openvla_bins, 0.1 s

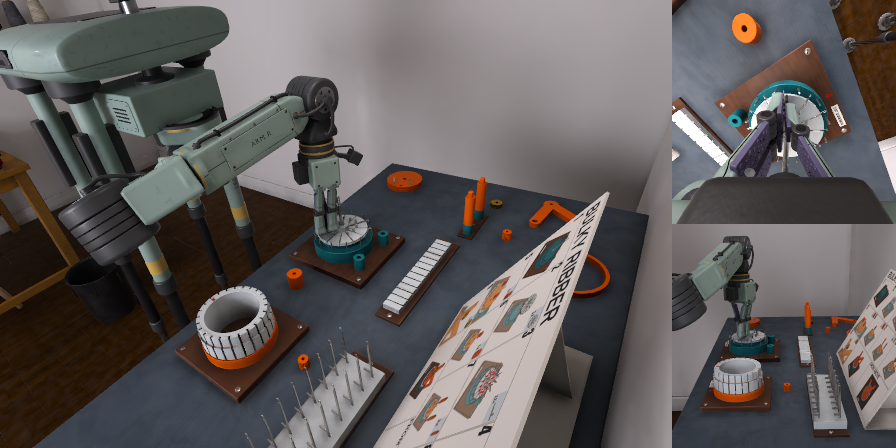R -22 -1 786, 8 87 50, -36 -44 82, 1. Base. Camera 516, -11 -82 -55

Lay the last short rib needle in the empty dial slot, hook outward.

128 128 128 129 127 128 0 128 128 128
